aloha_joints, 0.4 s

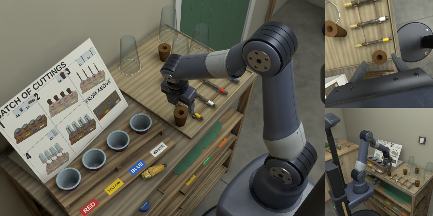R joints -7 29 98 -15 54 97, 465 6 116, 3 -21 -98, -99 -17 1, 73. Torso joints 492. Base. Camera -55 625 1139, 43 -44 -79, -71 -71 1
[-0.130, 0.507, 1.707, -0.263, 0.944, 1.688, 0.66, 0.492, 0.000, 0.000, 0.000]

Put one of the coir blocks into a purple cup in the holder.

[-0.122, 0.570, 1.735, -0.283, 0.854, 1.712, 0.66, 0.492, 0.000, 0.000, 0.000]
